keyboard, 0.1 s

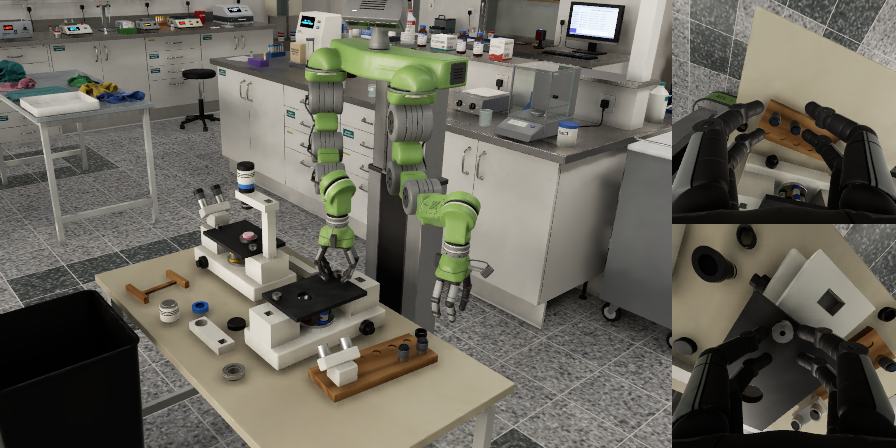R 14 819 1575, 0 100 0, 98 0 -21, 30, tips 18 -23 146, 18 23 146, -18 23 146, -18 -23 147. L 287 790 1348, -1 100 0, -53 0 -85, 45, tips 19 31 146, 18 -30 147, -18 -31 146, -18 30 147. Base. Camera 976, 1 39 92, 100 -2 0

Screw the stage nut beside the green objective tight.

R> d4 w1 q13 L> x1
